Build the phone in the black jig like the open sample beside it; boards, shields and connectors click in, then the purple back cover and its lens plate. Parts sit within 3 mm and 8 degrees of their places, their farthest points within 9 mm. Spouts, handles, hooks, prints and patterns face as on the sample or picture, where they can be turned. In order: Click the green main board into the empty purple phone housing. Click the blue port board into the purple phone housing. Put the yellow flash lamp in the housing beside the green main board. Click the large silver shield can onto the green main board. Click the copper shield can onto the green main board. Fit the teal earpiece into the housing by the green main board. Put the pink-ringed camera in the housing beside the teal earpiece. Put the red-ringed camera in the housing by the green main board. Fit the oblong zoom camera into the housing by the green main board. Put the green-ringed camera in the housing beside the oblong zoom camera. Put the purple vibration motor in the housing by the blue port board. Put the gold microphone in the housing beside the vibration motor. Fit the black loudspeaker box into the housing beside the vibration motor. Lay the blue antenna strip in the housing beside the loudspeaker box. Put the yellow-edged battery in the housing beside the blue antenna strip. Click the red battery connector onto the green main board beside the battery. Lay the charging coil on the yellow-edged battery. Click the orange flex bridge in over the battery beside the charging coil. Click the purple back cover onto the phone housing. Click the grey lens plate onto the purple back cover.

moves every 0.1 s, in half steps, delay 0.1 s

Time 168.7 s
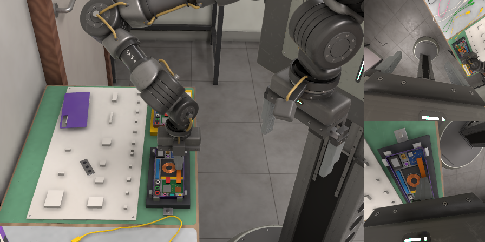C542 R504735459500600500600500500000e458642494 L550633376500600500437500577110e592553331

R502508499
R502510499
R500510500
R501510502
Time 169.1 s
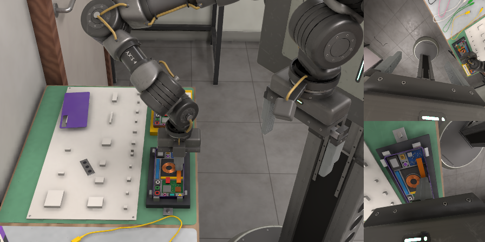C542 R504736459500600500600500500000e458643494 L550633376500600500437500577110e592553331

R501512502
hold
hold
R501508502
R501502502
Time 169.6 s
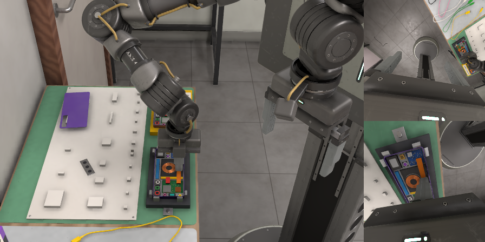C542 R504736459500600500600500500000e459643495 L550633376500600500436500577110e592553331

R501494502
R497484504500500500540
R487478511501500502540
R474478519501498502540
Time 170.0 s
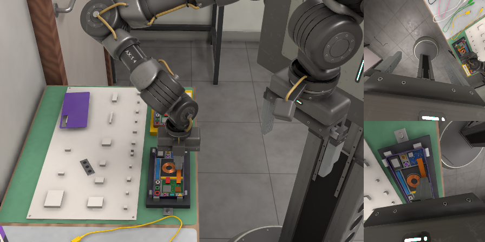C542 R503734460500600500600500500003e458643494 L550633376500600500437500577110e592553331

R450482538500498500540
R425486556500498500540
R405490571500498500540
R394492579500496500537e514446629
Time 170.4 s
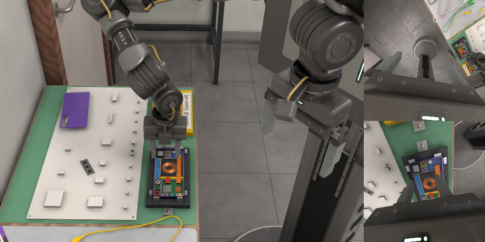C542 R492731468500600500600500501061e457637508 L550633376500600500436500577110e592553331

R392496579500496500500
R391498578500496500500
R391498578500496500500
R390498580500496500500
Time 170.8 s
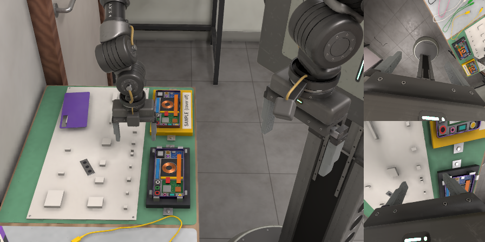C542 R470730484500600500600500504091e461627532 L550633376500600500437500577110e592553331

R393500581500496500500
R390502580
R390502580501496502500
R393504577501496502500e504490509
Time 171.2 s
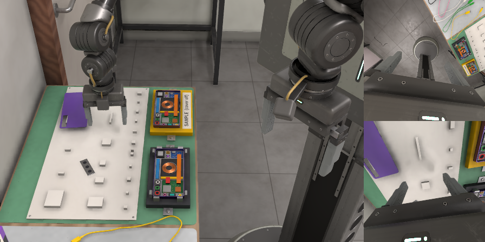C542 R447730501501600500600499506091e466623544 L550633376500600500436500577110e592553331

R398510574501496502500e497494495
R407512565
R423514556501496502500
R443512543
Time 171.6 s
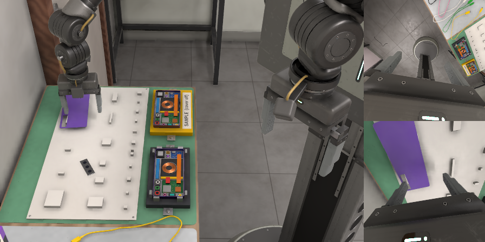C542 R427732515500600500600500508091e465622543 L550633376500600500436500577110e592553331

R464508526
R482504513
R493502504
hold
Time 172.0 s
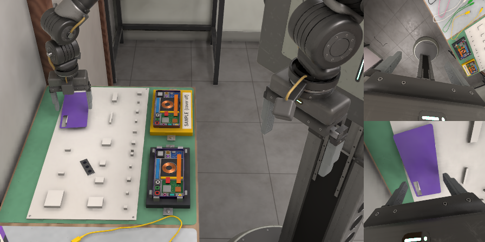C542 R421734520500600500600500510091e464624540 L550633376500600500437500577110e592553331

hold
hold
hold
R501506497
R502512495
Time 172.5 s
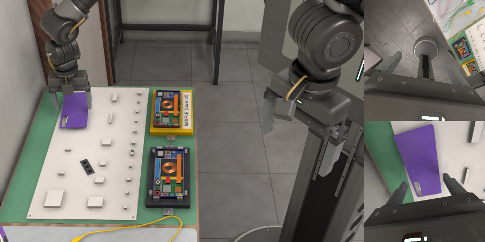C542 R420734520500600500600500509091e464624540 L550633376500600500437500577110e592553331

R502518495
R500520496
R499520498
R500516500
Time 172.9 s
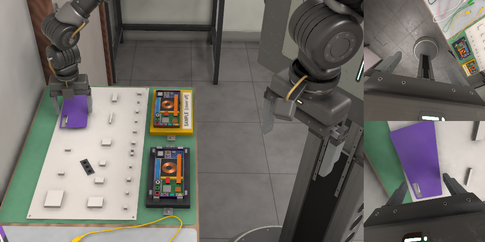C542 R420738519500600500600500509091e463626538 L550633376500600500437500577110e592553331

hold
R500502500
hold
R500500500500500500489
hold
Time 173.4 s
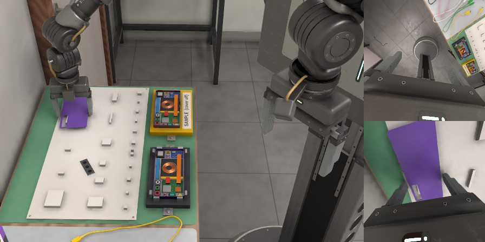C542 R421739519500600500600500509091e463628537 L550633376500600500436500577110e592553331

hold
hold
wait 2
R500490500
R504480498
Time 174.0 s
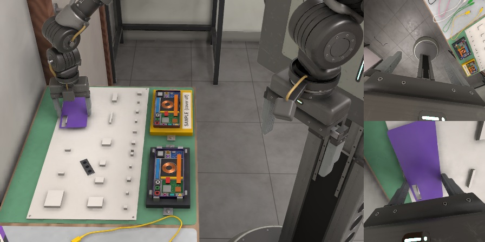C542 R420739519500600500600500509082e463628537 L550633376500600500436500577110e592553331

R513470489
R526466476
R550468456500502500500
R570472437
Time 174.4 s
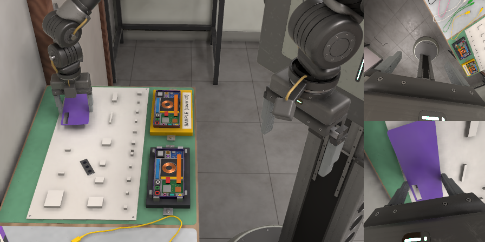C542 R424733516500600500600500509082e464625540 L550633376500600500436500577110e592553331

R587480422499504498500e502486508
R595486412e495490494
R600494409499504498500
R602498408
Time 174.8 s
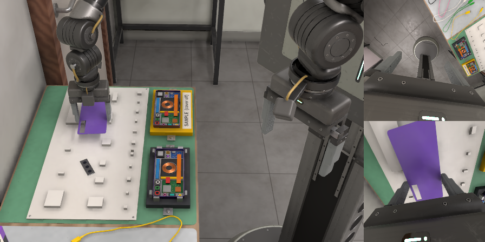C542 R441730500500600500600500507082e465622543 L550633376500600500436500577110e592553331

R602500408500504500500
R600500409500504500500
R602500408499504498500
R602500408499504498500e473526413
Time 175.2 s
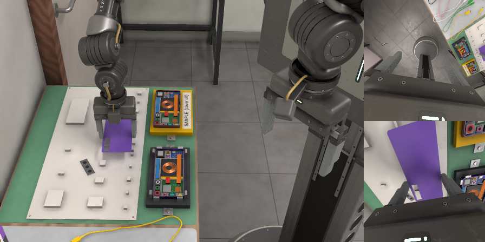C542 R462730482499600500600501504082e461625534 L550633376500600500436500577110e592553331

R600502409e474528397
R598506410500504500500e480534381
R595510416e488538379
R588514421
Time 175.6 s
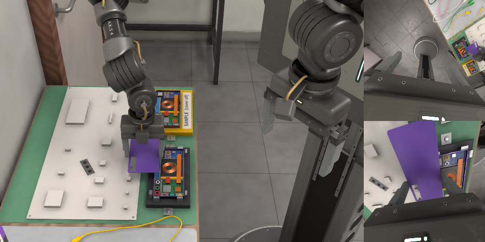C542 R482730464499600500600501502082e456631514 L550633376500600500436500577110e592553331

R571514436499502498500
R554512451
R533508473
R519506484500502500500
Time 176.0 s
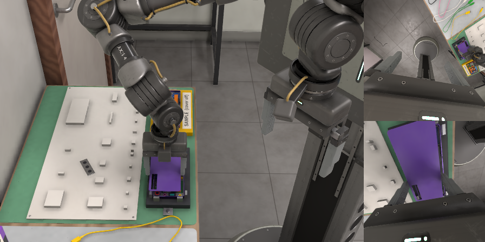C542 R496733451500600500600500500082e457639494 L550633376500600500437500577110e592553331

hold
hold
hold
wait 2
R500502500
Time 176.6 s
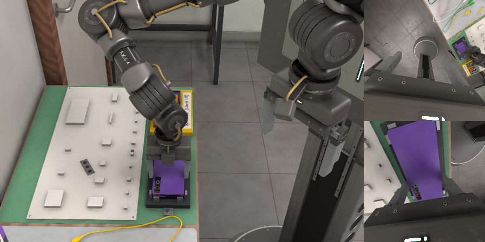C542 R497734450500600500600500500082e458640490 L550633376500600500437500577110e592553331

R500506500
R500506500
R500506500500498500500
hold
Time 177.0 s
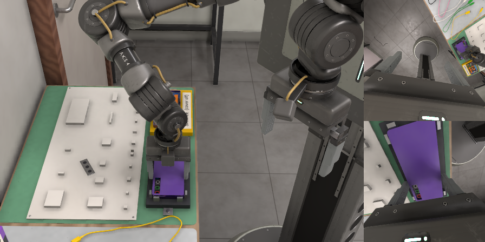C542 R497734450500600500600500500082e458641491 L550633376500600500436500577110e592553331

R503502501500500500505
hold
hold
R500500500
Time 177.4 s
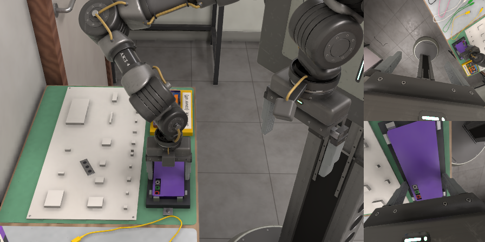C542 R497735450500600500600500500087e458641491 L550633376500600500436500577110e592553331

hold
R500494500
R499490503500500500460
R500492513500500500460
R501496524500500500460
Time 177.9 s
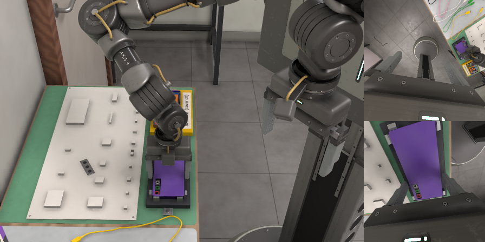C542 R497734451500600500600500500087e458641491 L550633376500600500436500577110e592553331

R501500529500500500460
R499500525
hold
R500500504
